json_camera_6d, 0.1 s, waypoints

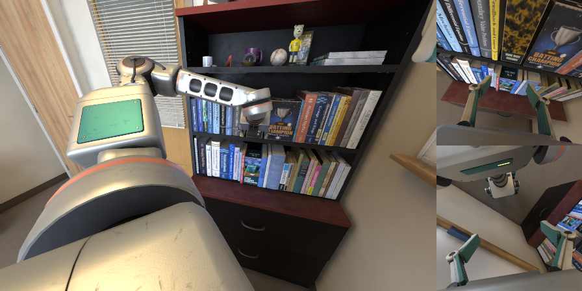R 232 -47 77, 0 90 44, -48 -39 78, 144. L 161 -52 656, 21 26 94, 96 12 -25, 90. Camera 1404, 0 -90 -44
{"right": {"position": [0.232, -0.047, 0.077], "rotation": [-0.875, 0.214, -0.435, -0.484, -0.388, 0.784], "gripper": 0.144}, "left": {"position": [0.161, -0.052, 0.656], "rotation": [0.177, -0.958, 0.223, 0.961, 0.119, -0.251], "gripper": 0.090}}

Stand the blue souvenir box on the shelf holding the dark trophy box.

{"done": true}
